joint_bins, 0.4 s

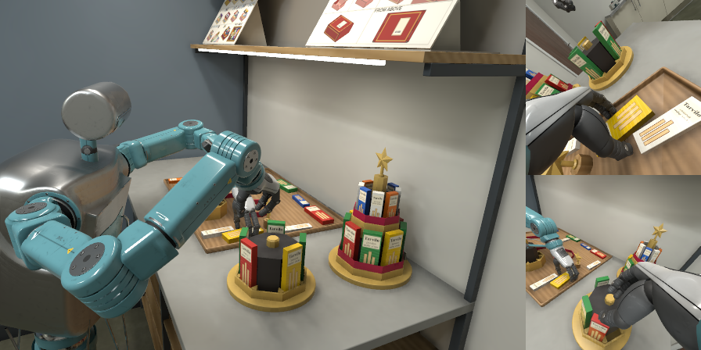R joints 112 50 -63 93 109 -79 24, 544 -163 222, -25 37 -90, 84 55 0, 35, tips 15 22 124, 21 72 126, 4 72 125. L joints 120 50 -105 112 96 -46 2, 528 126 24, 0 0 -100, -51 86 0, 61, tips 15 -9 125, 21 -85 125, 4 -85 125. Torso joints 160. Base. Camera 527 -943 568, 5 95 -32, 100 -4 3

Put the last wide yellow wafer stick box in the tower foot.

128 128 128 128 128 128 128 92 128 128 128 128 128 128 128 128 128 127 128 128 128 127 129 129 148 128 125 127 128 133 128 128 132 128 128 128 128 128
